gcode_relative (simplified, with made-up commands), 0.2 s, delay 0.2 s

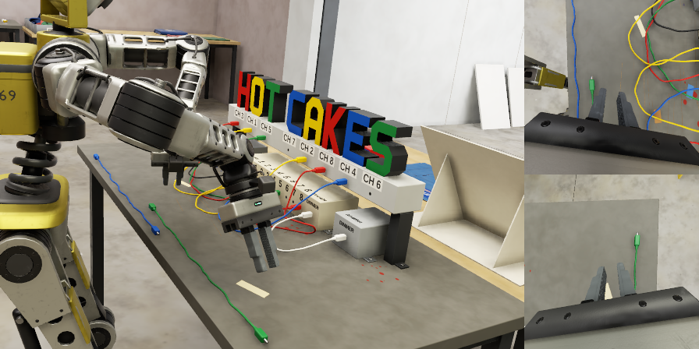R 390 -393 92, 25 -45 -86, -89 -46 -1, 21. L 286 78 89, 3 50 -86, 100 -6 0, 21. Base. Camera 84 -1263 557, 29 90 -31, 96 -28 8

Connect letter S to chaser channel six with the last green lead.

T1 G91 G1 X-12.7 Y-25.6 Z-13.7 A0.1 B0.0 C-5.5 S20.8
T2 G91 G1 X-13.9 Y3.1 Z-13.2 A0.0 B0.0 C4.4 S20.8
